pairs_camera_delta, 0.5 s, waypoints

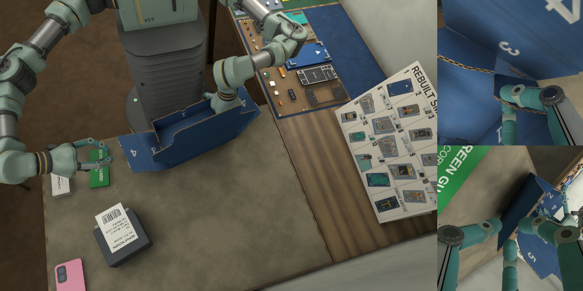R -336 33 866, 71 -8 70, 53 -60 -60, 23, tips 0 -20 146, 17 10 146, -17 10 146. L 19 -79 990, -4 48 87, 100 -4 7, 77, tips 0 -4 138, 102 -56 123, -15 -10 146. Base. Camera 1769, 7 -41 -91

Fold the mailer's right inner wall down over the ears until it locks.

R: position x=+36 y=-4 z=+41 grip=+1 thumb thumb_x=+0 thumb_y=+0 thumb_z=-1 index index_x=+0 index_y=+0 index_z=+0 middle middle_x=+0 middle_y=+1 middle_z=+0 | L: position x=+0 y=+1 z=+0 rotation rx=+0.1 ry=+0.0 rz=+0.0 grip=-15 thumb thumb_x=+0 thumb_y=-5 thumb_z=-3 index index_x=-1 index_y=+0 index_z=+0 middle middle_x=+10 middle_y=+7 middle_z=-5 | base forward=+0 left=+0 turn_left=+0.0
